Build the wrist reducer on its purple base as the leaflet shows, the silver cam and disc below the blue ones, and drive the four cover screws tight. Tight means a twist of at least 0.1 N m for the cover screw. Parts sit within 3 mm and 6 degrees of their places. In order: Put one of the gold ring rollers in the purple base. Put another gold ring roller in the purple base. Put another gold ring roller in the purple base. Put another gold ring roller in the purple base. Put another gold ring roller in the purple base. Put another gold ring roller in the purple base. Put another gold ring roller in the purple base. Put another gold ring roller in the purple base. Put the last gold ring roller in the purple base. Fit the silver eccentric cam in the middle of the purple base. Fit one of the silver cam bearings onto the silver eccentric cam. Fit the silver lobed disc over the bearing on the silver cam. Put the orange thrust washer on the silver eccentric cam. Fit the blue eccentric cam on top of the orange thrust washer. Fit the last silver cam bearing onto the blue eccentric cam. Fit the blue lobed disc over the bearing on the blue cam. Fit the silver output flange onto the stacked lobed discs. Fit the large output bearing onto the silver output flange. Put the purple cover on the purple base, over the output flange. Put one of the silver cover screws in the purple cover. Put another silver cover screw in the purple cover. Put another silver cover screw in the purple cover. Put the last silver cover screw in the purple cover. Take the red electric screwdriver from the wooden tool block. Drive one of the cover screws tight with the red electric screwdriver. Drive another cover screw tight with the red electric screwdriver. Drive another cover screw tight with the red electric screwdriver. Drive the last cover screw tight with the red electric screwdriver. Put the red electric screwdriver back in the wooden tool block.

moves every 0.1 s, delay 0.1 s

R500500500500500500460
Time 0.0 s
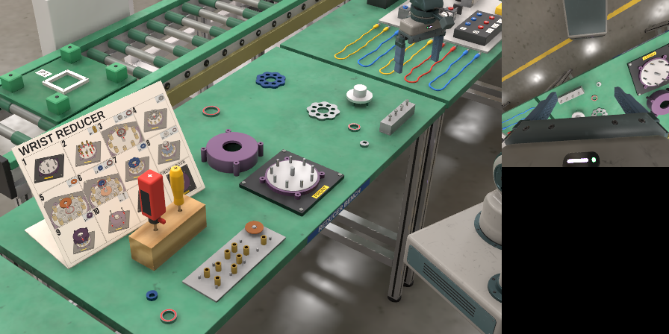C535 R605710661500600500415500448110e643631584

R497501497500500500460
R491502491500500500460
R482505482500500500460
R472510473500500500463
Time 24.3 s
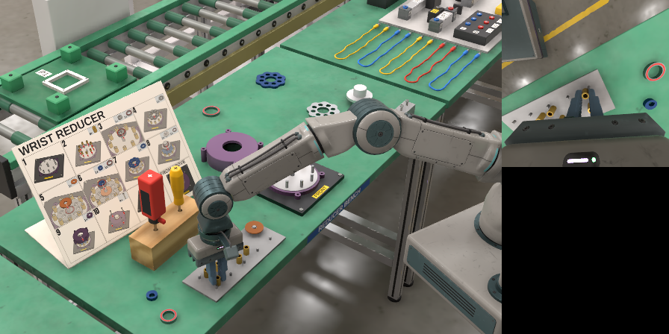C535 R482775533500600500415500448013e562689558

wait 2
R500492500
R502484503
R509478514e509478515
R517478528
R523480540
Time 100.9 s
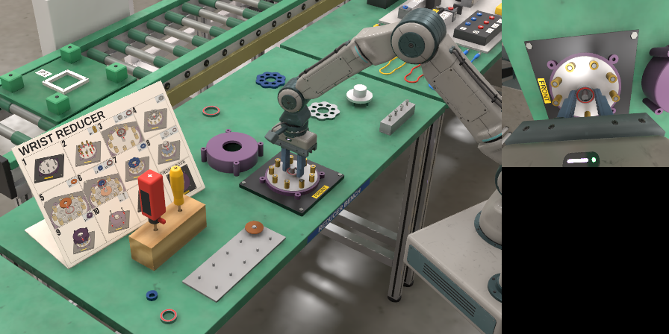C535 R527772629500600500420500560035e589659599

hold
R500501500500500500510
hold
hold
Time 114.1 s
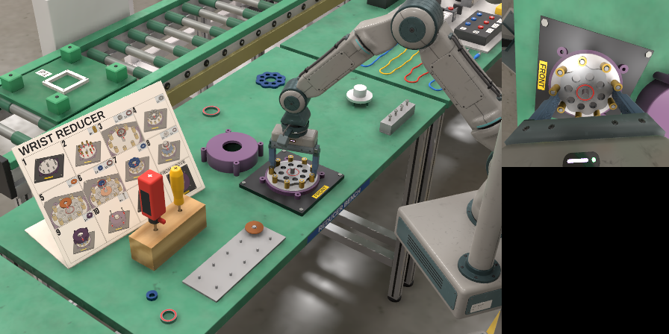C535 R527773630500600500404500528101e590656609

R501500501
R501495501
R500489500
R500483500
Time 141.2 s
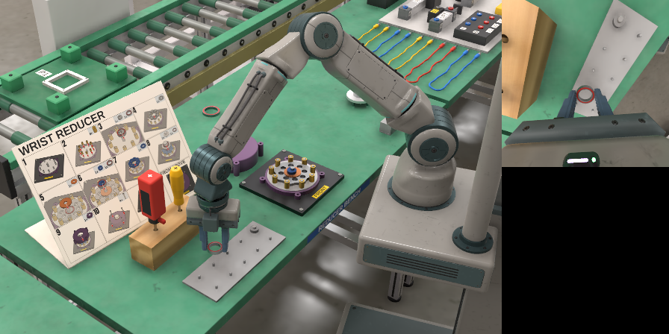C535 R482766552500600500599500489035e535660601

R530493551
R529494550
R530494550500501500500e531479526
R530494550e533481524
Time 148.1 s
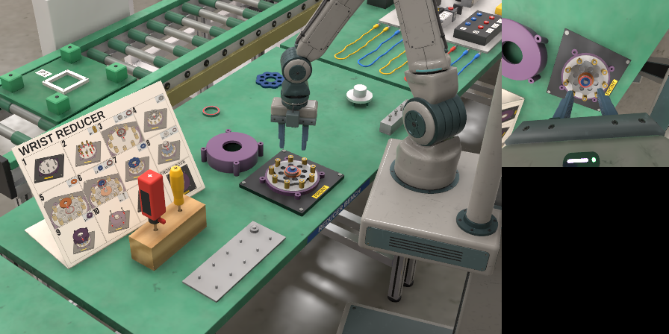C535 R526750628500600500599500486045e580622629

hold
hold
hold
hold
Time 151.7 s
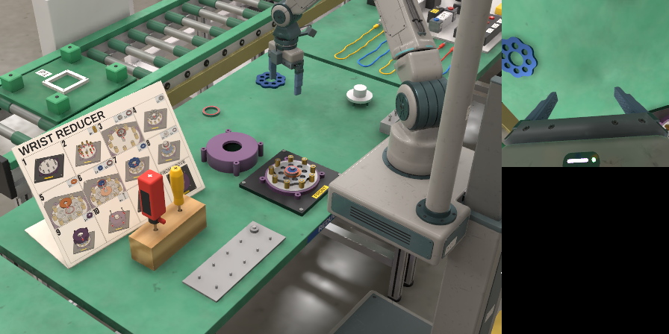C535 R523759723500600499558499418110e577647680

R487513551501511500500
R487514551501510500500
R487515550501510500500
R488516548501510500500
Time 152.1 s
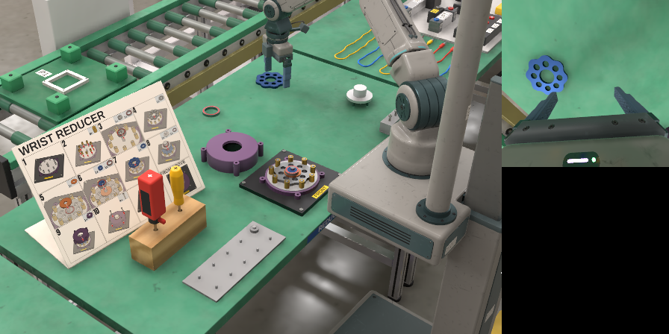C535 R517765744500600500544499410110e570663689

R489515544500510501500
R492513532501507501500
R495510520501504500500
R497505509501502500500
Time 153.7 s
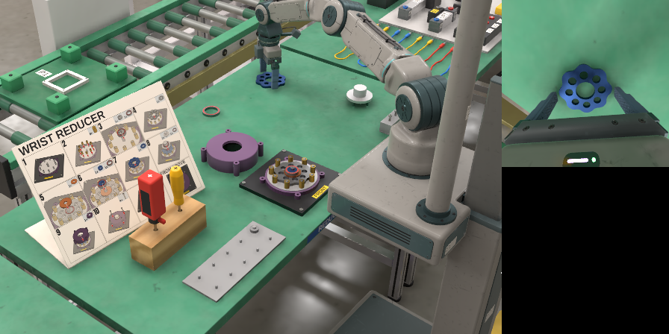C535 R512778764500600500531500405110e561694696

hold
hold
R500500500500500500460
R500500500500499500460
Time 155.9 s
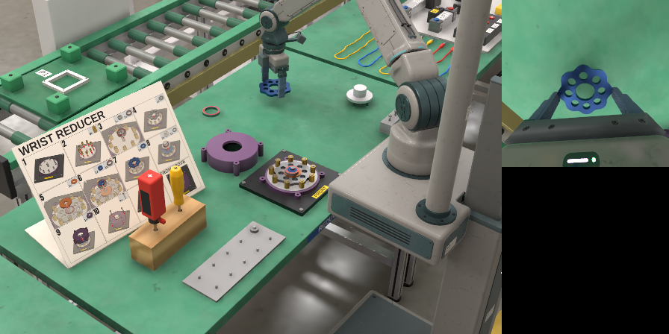C535 R515768731499600500545501411101e569659686

R505491445500493499500
R505491445500493500500
R505492445499493500500
R505493446499493500500
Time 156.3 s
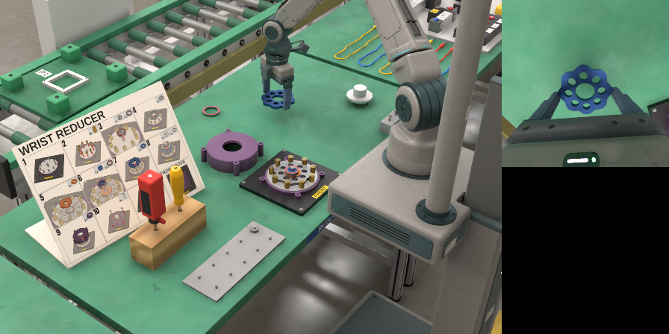C535 R517765708499600501554501416101e570646676

R505494445500493500500
R505494444500493500500
R505494445500493499500
R505495446499493499500
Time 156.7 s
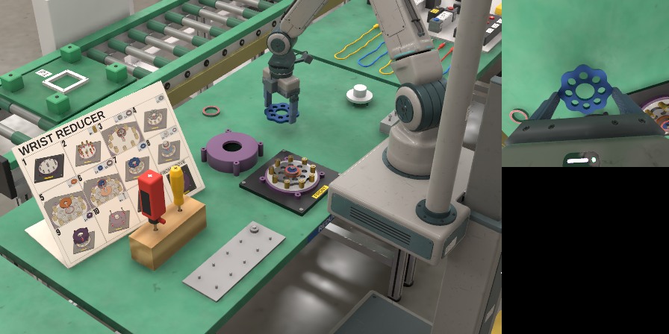C535 R519763685499600501562501422101e570636666

R505496445499493500500
R505496445500493500500
R505496445500493500500
R505497445500493500500
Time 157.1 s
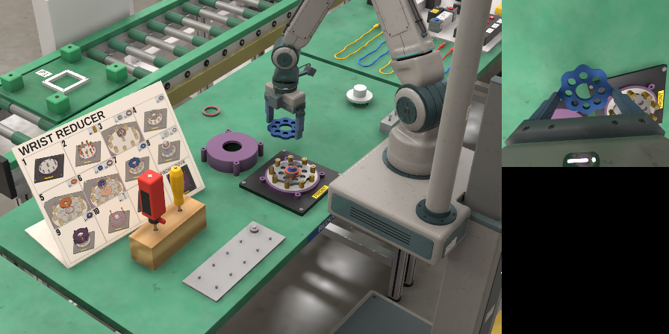C535 R522762662500600501570501428101e568630654

R506498446499493500500
R506499446499493499500
R505501448500493499500
R504504452500493500500
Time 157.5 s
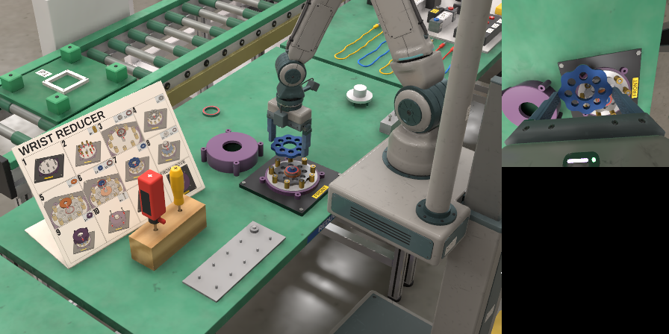C535 R524761640500600500576500436101e566625643

R503507465
R502508481499498500500
R501505493
R500502498500499500500
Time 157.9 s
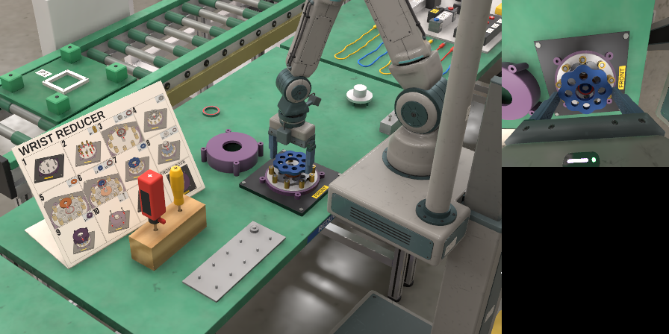C535 R525765627500600500580500440101e560625635

hold
hold
hold
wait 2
R500501500504500497500
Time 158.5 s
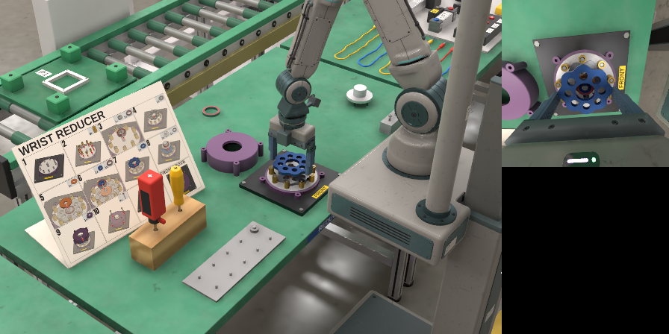C535 R525765627500600500580500440101e559626635

R500504501507500495500
R499506500506500496500
R500506500
R501505500
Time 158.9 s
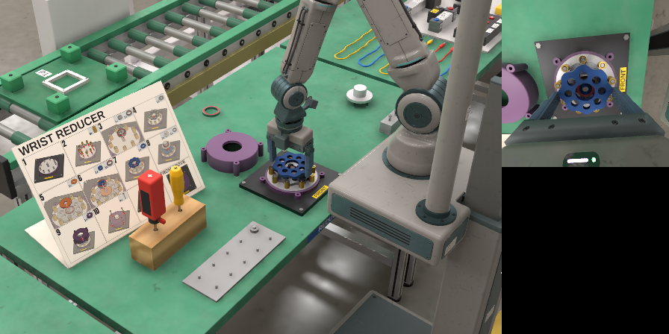C535 R525767627504600506580500440101e555627631

R501504500
hold
R501501501
hold
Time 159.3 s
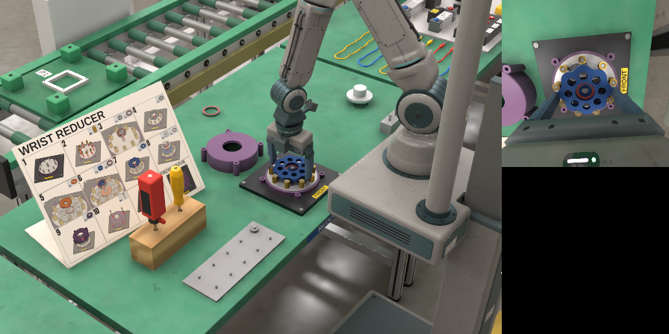C535 R525768627505600507580500440101e553628630

R501502501
R500502500
hold
R500502500497500502500
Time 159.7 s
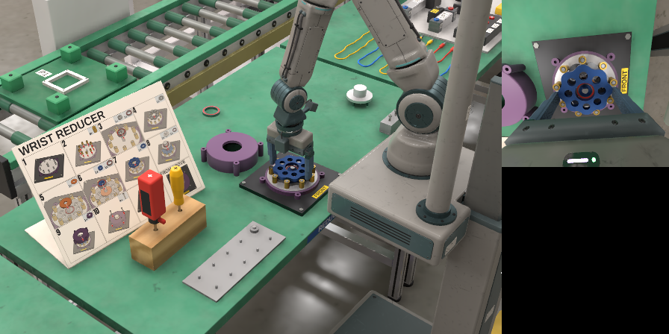C535 R525768627504600507580500440101e553628630

R500502500493500505500
R500502500494500504500
hold
hold
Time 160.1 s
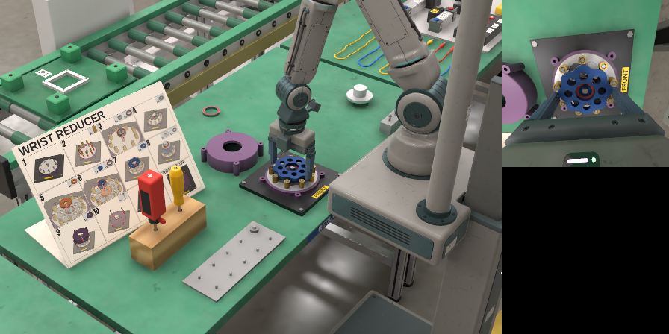C535 R525768627499600501580501440101e555627633

R500501501
R500500502
R501500500
R502501499499500500500
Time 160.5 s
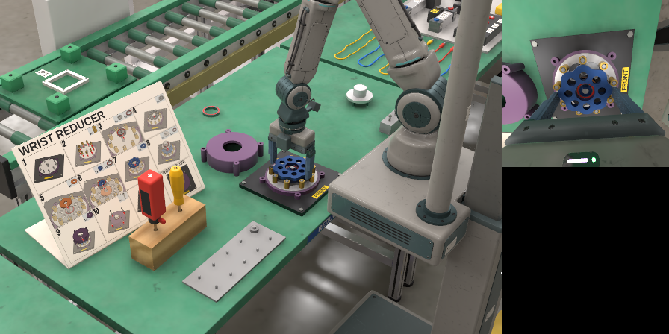C535 R525768627500600501580501440101e556627634

R501501499
R499501500
R500500500
R501500499
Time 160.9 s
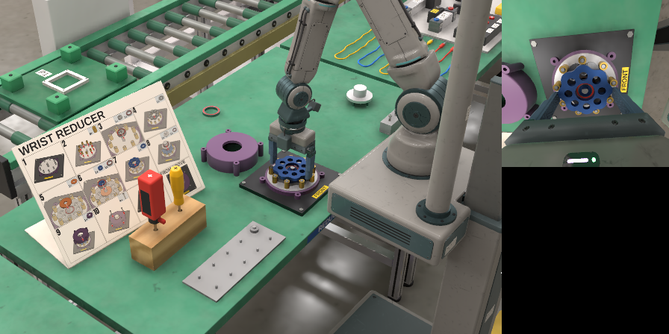C535 R525768627499600501580501440101e556627634

R500501499
R498501500
R499501499
R501501498
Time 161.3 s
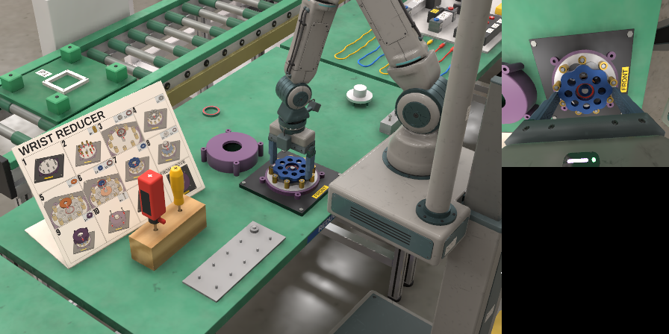C535 R525768627499600501580501440101e556627634

R501501499
R501502500
R500502502
hold
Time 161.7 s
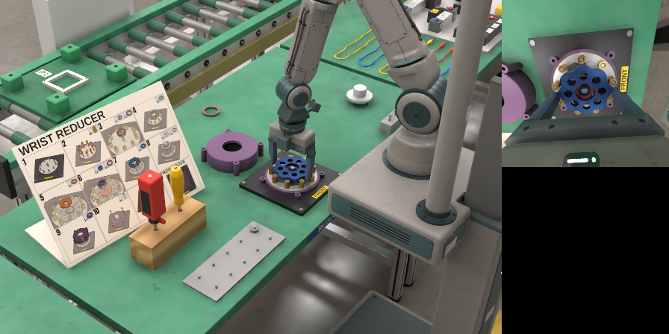C535 R525768627499600500580501440101e556628634

hold
hold
R500501502
R500500503
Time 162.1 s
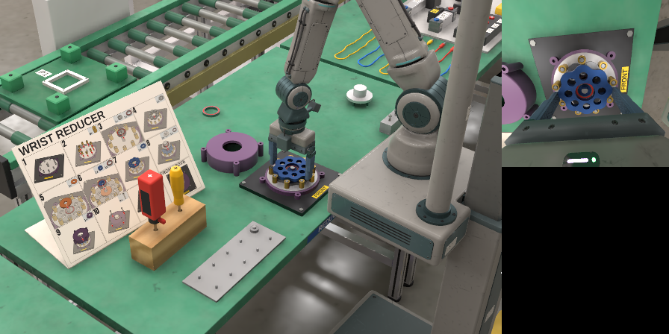C535 R525768627499600500580501440101e555628634

R499500501
R499500499
R500499500
R501499501
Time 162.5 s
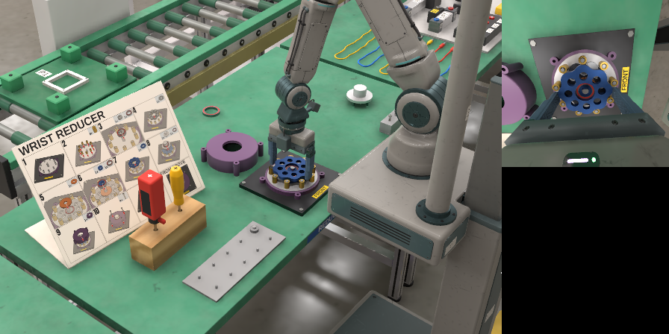C535 R525769627500600500580500440101e555628635

R501499500
R500499499
hold
R501499501
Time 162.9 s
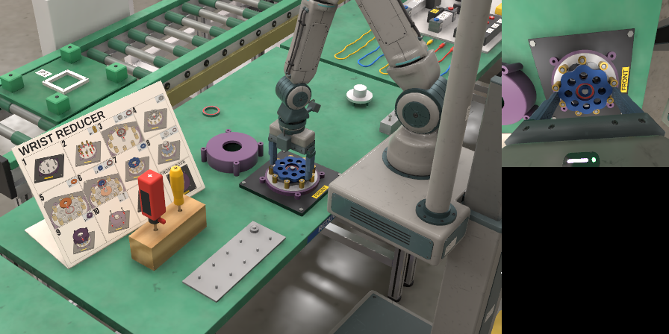C535 R525769627500600500580500440101e555628635

R501499500
R500499498
R500500499
R500501501
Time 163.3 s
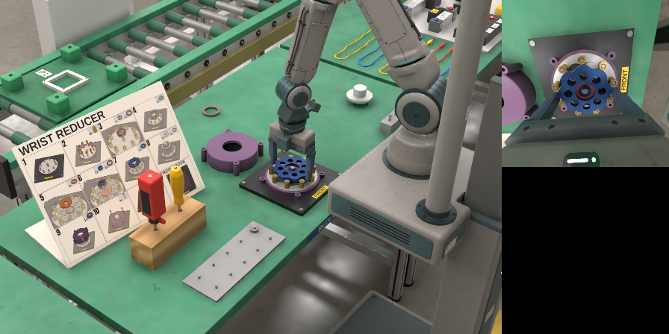C535 R525769627500600500580500440101e555628634

R500500502
hold
R500499500
hold
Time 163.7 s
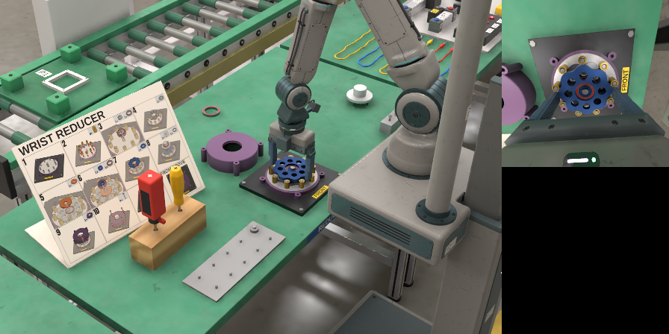C535 R525769627500600500580500440101e555628635

hold
R498500499
R497500498
R499501497
R501500497
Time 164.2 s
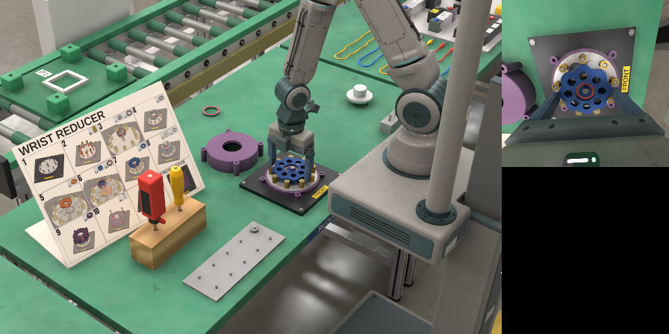C535 R524769627500600500580500440101e554628634

R500501498
R499501500
R500501501
R501500502
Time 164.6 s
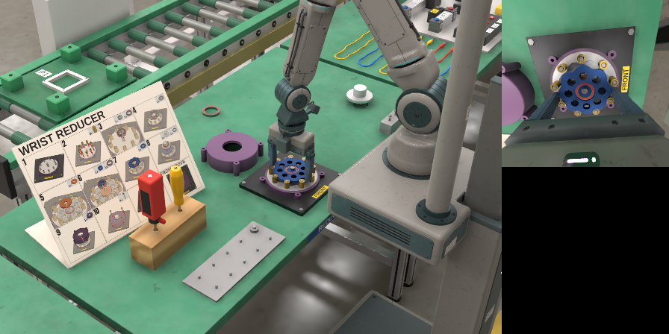C535 R525770626500600500580500440101e554629634

hold
R501500502500500500510
R501500501500500500508
hold
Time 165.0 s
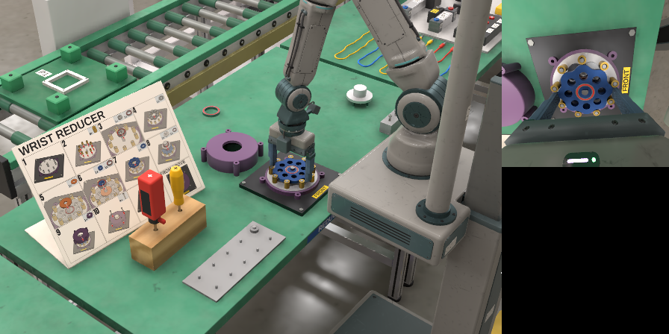C535 R525770627500600500580500440109e554629634

hold
R500499500
R500492500
R501485503500501500500
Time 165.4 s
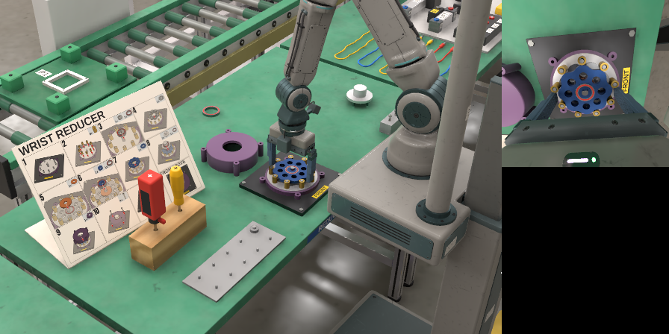C535 R525770627500600500580500440109e554629634

R506483519500507500500
R511487537500513500460
R515491550500517500460
R517494553500518500461
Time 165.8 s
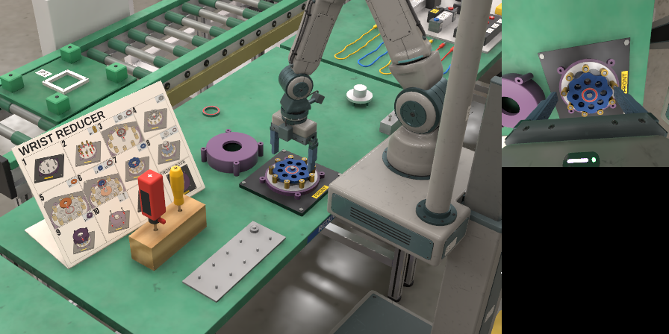C535 R527764634500600500574500433097e563625638

R519496553500519500500
R520497554500519500500
R522497554500519500500
R523497553500519500500
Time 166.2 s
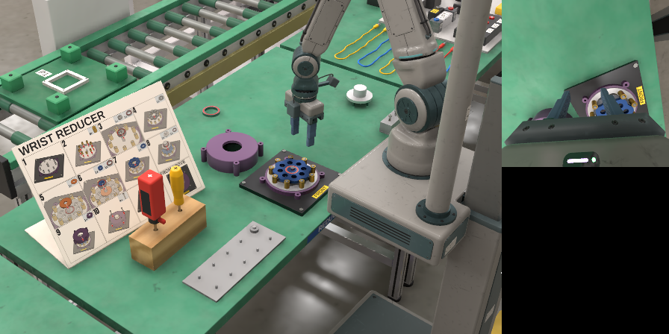C535 R535762657499600500554500416058e573625647

R524498551500519499500
R525498551500519499500
R526498551501519500500
R528499550501519500500
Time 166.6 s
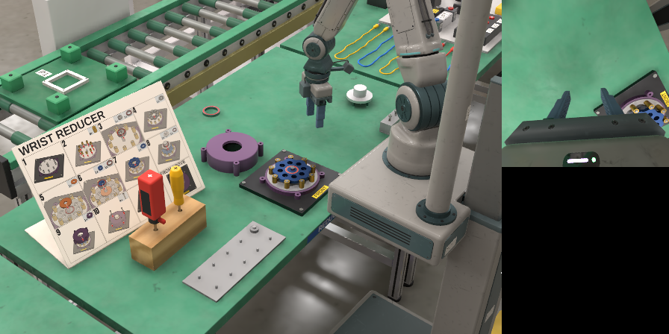C535 R544761679500600499529499404058e581626655

R530500549500520500500
R530500549500520500500
R532500548500519500500
R533500547501519500500
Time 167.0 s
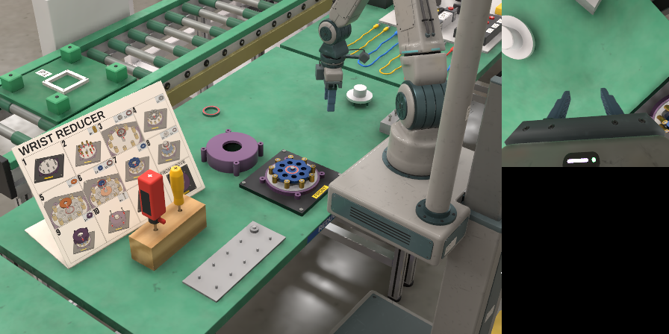C535 R557761699499600499501499400058e589629663

R535501546501519499500
R535502545500519499500
R535503542500518500500
R533504539500517500500
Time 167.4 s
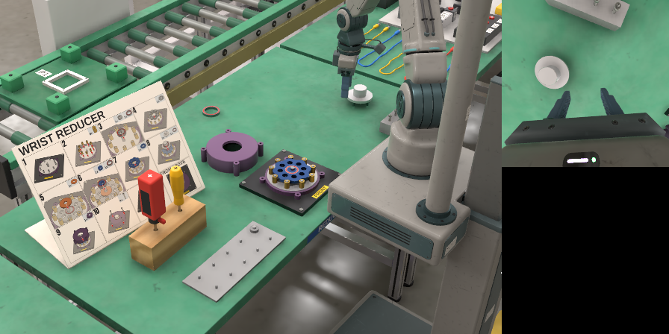C535 R571761719500600500474500404058e595633670

R525504529501513500500
R516505518501508500500
R507503508
R503501503500501500500
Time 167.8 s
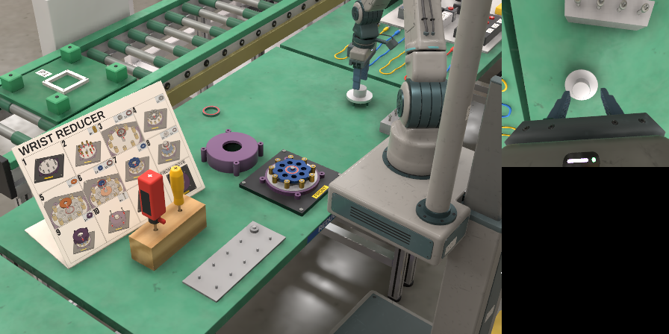C535 R581763731499600500456500410058e599638676

hold
hold
hold
R500502500
R500506501e502504505
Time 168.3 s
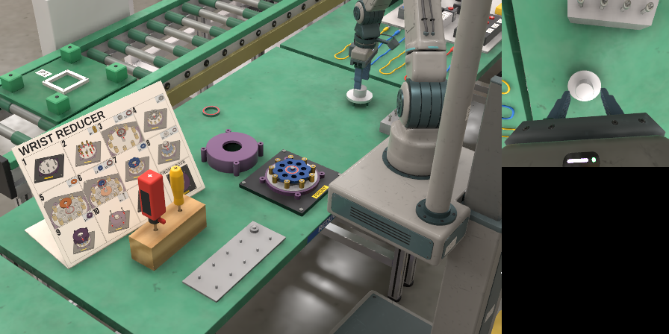C535 R582763732499600500455500411058e600639676

R500511502e501507508
R500514503e500509509
R499515502e498509509
R499515500e498508508
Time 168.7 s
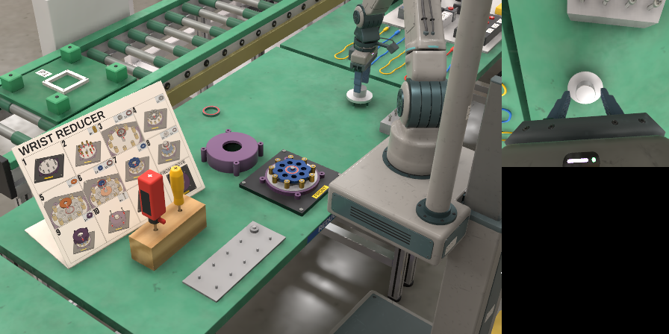C535 R582767733499600500455500411058e600641679

R500512500e499507506
R500508500e500505504
hold
R500501500
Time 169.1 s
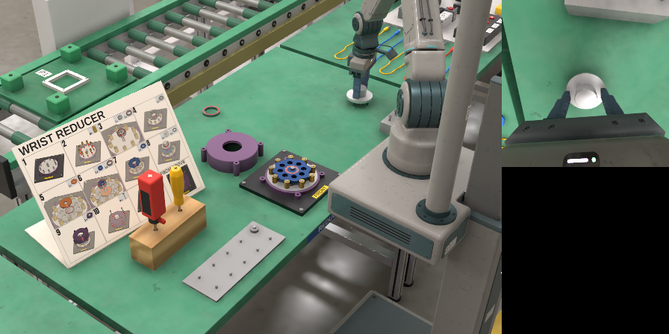C535 R582772733499600500455500411058e599644682

hold
R501500500500500500460
R500500500500500500460
R500500500500500500460
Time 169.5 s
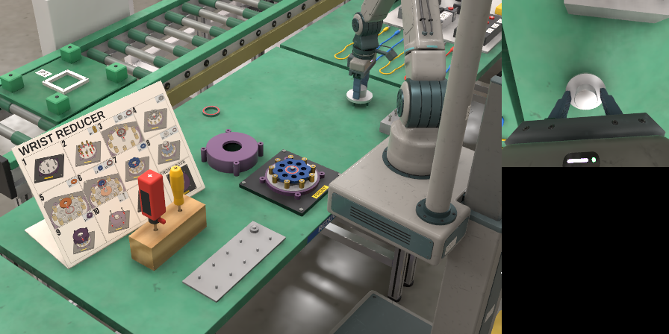C535 R582772733499600500455500411040e599644682

hold
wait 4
R499493498
R496486493
R489481479
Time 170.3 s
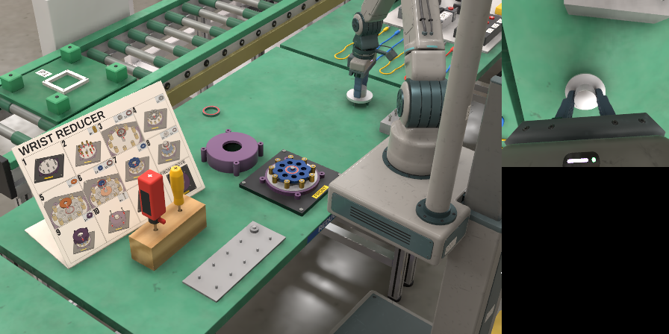C535 R582772733499600500455499411039e599644682

R481481465
R476483456
R474485452500499499500
R473488451
